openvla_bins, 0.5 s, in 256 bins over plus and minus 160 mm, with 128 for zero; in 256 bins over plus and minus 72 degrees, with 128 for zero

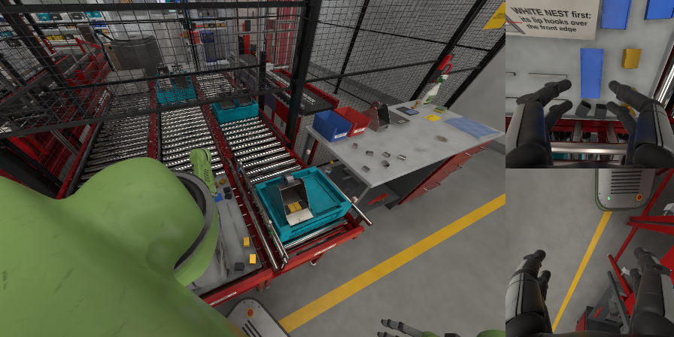R 434 501 452, 0 70 72, -73 -49 47, 126, tips 18 -74 147, 18 74 147, -18 74 147, -18 -74 147. L -230 125 928, 0 70 72, -39 -66 64, 55, tips 19 35 146, 18 -35 146, -18 -35 146, -18 36 146. Base. Head 43 46. Camera 844, 0 -70 -72

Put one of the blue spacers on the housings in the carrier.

128 127 129 128 128 128 255 128 128 128 128 128 128 128 128 128 128 128 128 123 138 136 128 128 128 111 128 128 128 128 128 128 128 128 128 128 128 128 128 128 128 128 128
